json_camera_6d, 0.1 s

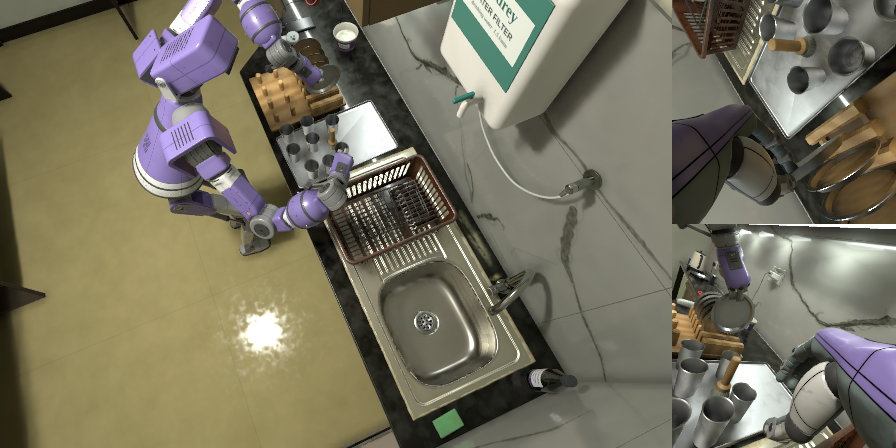R 11 -204 1400, 2 -9 100, 32 -94 -9, 42, tips 15 18 125, 24 75 125, 7 75 125, -10 40 66. L -80 -570 1522, 23 -48 85, -67 -71 -22, 0, tips 15 -40 123, 23 -53 125, 6 -54 125, -10 -43 55. Base. Camera 2293, -2 -35 -94
{"right": {"position": [0.011, -0.204, 1.400], "rotation": [-0.947, -0.320, -0.011, 0.320, -0.943, -0.088], "gripper": 0.042, "thumb": [0.015, 0.018, 0.125], "index": [0.024, 0.075, 0.125], "middle": [0.007, 0.075, 0.125], "ring": [-0.010, 0.040, 0.066]}, "left": {"position": [-0.080, -0.570, 1.522], "rotation": [-0.709, 0.513, 0.485, -0.666, -0.712, -0.221], "gripper": 0.000, "thumb": [0.015, -0.040, 0.123], "index": [0.023, -0.053, 0.125], "middle": [0.006, -0.054, 0.125], "ring": [-0.010, -0.043, 0.055]}, "base": [0.000, 0.000, 0.000]}

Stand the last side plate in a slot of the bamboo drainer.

{"right": {"position": [0.011, -0.204, 1.400], "rotation": [-0.947, -0.321, -0.011, 0.320, -0.943, -0.088], "gripper": 0.042, "thumb": [0.015, 0.018, 0.125], "index": [0.024, 0.075, 0.125], "middle": [0.007, 0.075, 0.125], "ring": [-0.010, 0.041, 0.065]}, "left": {"position": [-0.078, -0.567, 1.531], "rotation": [-0.732, 0.500, 0.463, -0.643, -0.733, -0.224], "gripper": 0.000, "thumb": [0.016, -0.055, 0.117], "index": [0.021, -0.045, 0.122], "middle": [0.005, -0.044, 0.120], "ring": [-0.010, -0.043, 0.055]}, "base": [0.000, 0.000, 0.000]}
